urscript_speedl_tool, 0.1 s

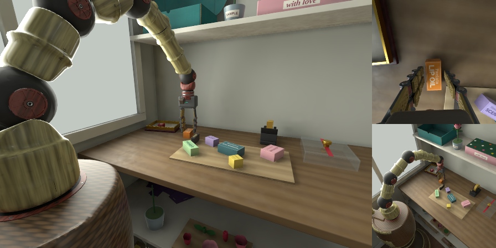R 9 287 924, 0 100 0, 94 0 -33, 50. Base. Camera 330, -1 27 96, 100 2 0

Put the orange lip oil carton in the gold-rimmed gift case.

speedl(in_tool([0.000, 0.000, 0.000, 0.00, 0.00, 0.00]), a=5)
rq_move(190)
set_base([0.000, 0.000, 0.00])
